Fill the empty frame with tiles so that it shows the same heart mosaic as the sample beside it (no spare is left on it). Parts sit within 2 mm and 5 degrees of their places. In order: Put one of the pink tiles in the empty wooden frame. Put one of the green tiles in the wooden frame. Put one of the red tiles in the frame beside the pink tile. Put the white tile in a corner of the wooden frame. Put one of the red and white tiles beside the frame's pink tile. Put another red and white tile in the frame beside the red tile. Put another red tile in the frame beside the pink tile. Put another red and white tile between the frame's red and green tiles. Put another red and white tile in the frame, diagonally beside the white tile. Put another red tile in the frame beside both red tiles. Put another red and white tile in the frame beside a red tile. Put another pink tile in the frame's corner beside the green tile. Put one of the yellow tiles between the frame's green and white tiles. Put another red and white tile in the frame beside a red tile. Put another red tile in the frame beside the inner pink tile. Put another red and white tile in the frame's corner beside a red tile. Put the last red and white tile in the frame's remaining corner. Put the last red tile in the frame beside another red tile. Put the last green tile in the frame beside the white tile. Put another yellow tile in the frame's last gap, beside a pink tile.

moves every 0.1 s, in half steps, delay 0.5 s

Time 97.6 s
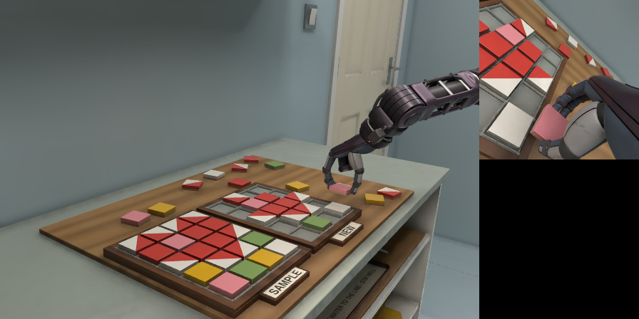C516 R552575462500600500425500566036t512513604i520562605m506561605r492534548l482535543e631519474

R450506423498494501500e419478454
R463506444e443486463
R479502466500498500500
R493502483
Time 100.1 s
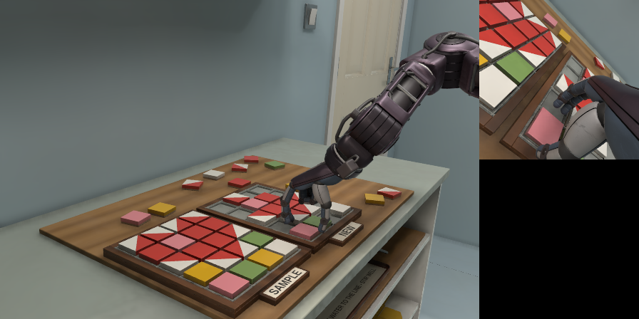C516 R531578431500600500418500557050t512508605i520571606m505571606r492534554l482533549e598508460

R578500582500480500500e629510528
R578500580502480499500e627518518
R576498581502480499500e628530509
R577498583500480500500e624542499
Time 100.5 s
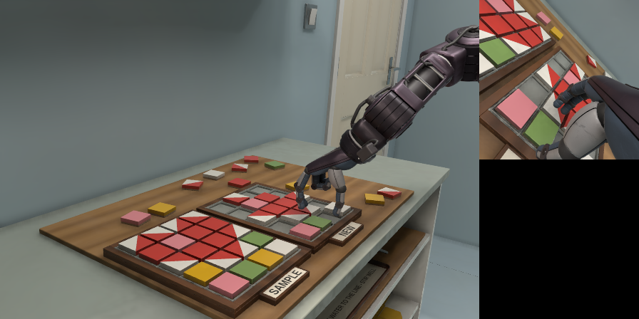C516 R543575443500600500413500549050t512508605i520571606m505571606r492533555l482533550e615506468

R576504581500480500500e612546492
R572514578502480499500
R561520565502484499500
R545518548502488499500
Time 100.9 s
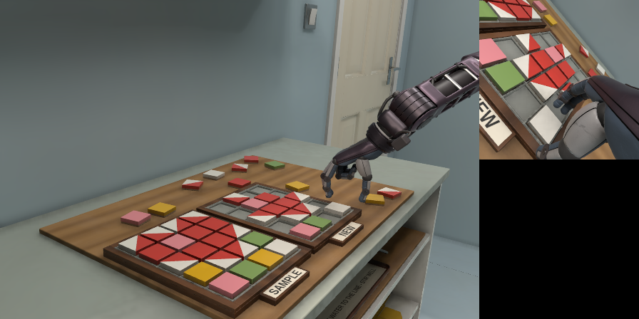C516 R559575460499600500407499536050t512508605i520571606m505571606r492533555l482533550e642510472

R528510529501492497500e527520493
R512504512
hold
hold
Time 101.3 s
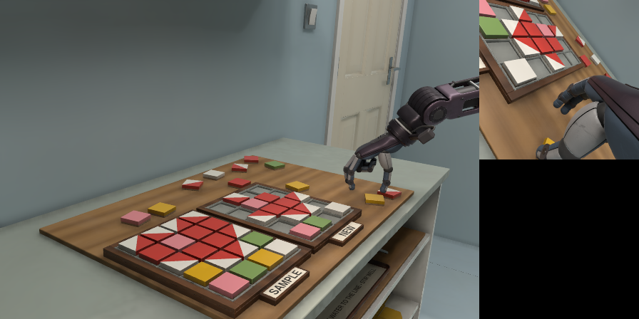C516 R574577476499600500403499524050t512508605i520571606m505571606r492533555l482533550e662518470

hold
R498514496
R497530497t501505500i500496500m500495500
R497530497
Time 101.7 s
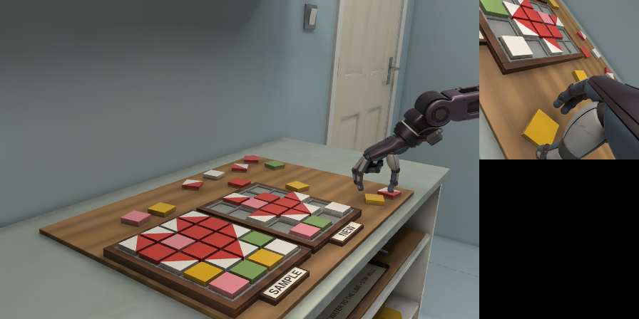C516 R577579480500600500402500520050t512508605i520571606m505571606r492533555l482533550e665521469

R498522496i500496500m500495500
Rt500504500i500495500m500494500
Rt500504500i500495500m500494500
R499500498t500501500i500494500m500494500
Rt500499500i500494500m500500499
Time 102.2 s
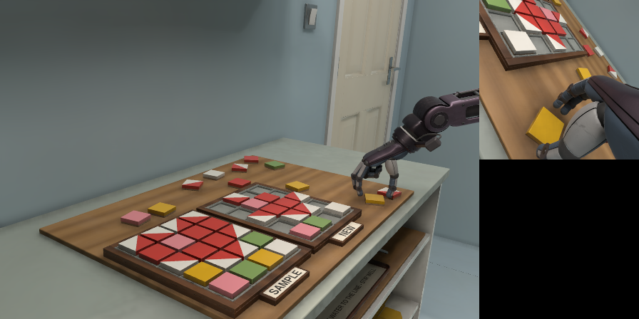C516 R577583480500600500402500520044t513511605i520568606m505567606r492533555l482533550e664522470

Rt500504499i500498499m500498499
Rt500511499i500498499m500496499r500501498l501501499
Rt501515498i499496499m500493499r500500497l501500498
R500500500i499495499m500494498l501500498
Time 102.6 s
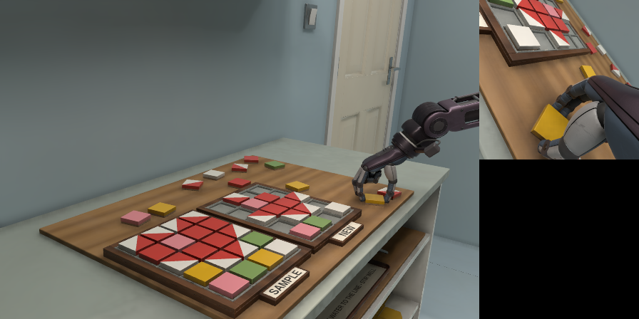C516 R577585480500600500402500520038t513513605i520563606m505562606r492533555l482533550e664522470

Ri499493499m500492498r500500498l501500498
Rr500500498l501500498
Rt500513498m500493498r500500498l500500498
hold
Rr500500498l500500498
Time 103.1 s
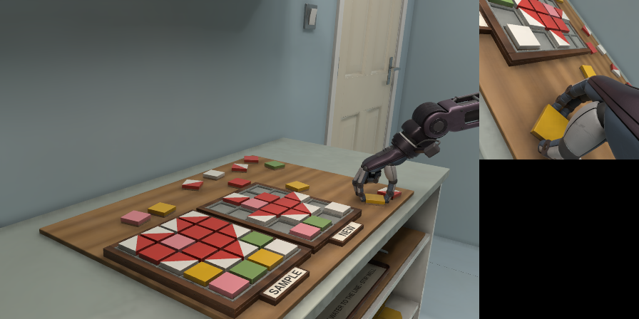C516 R577585480500600500402500520036t513514605i520562605m505562606r492534553l482533549e664522470

R499490498
R499472498
R491456489501502502500r500501498l500501499
R478454474502508504500
R457462455502516506500
R436476436503524507500e444480515
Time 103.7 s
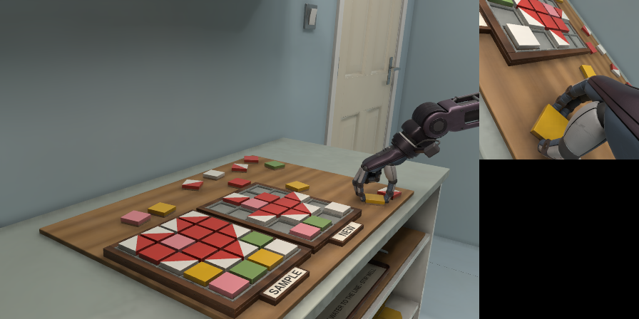C516 R577585480500600500402500520036t513514605i520562605m505561605r492533550l482533545e664522470

R423490422504530509500e419482519
R418496415504532509500i500494499r499501499l500501499e399488519
R419500417503532512500e384498513
R420504419505530511500e368504502
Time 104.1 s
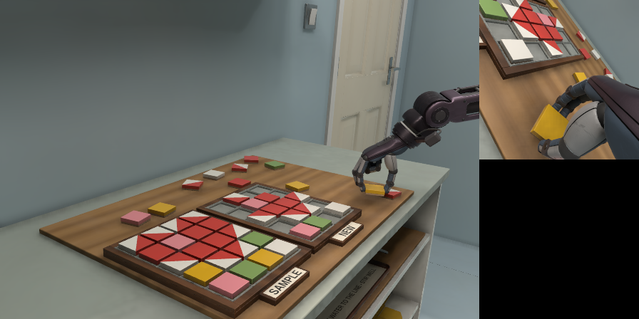C516 R574577477498600501403498524036t513513605i520562605m505561605r492534548l482534544e662520470

R433508431504526509500e382508494
R451506447503520507500e408504489
R471502467502512506500e441496488
R487502484
